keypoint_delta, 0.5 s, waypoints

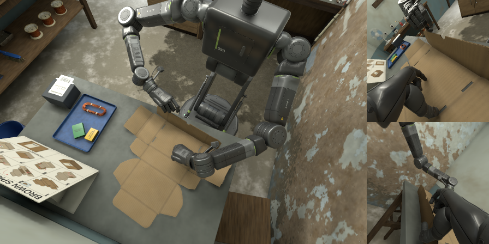R -16 830 434, 41 83 -37, 62 -55 -56, 33, tips 15 14 110, 16 81 112, 6 44 74, -10 40 66, -22 39 60. L 30 884 221, -2 100 -1, 74 1 -67, 53, tips 13 0 124, 12 -91 125, 6 -44 68, -10 -42 60, -21 -40 55. Base. Camera 900, 4 91 41, 100 -4 0

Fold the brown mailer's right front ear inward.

R488507513490513515526480491t501481515i499518513m500500500l501500499 L502519502494500511517501492t502490501i503505501m500500499r500500498l500500499 B500500500
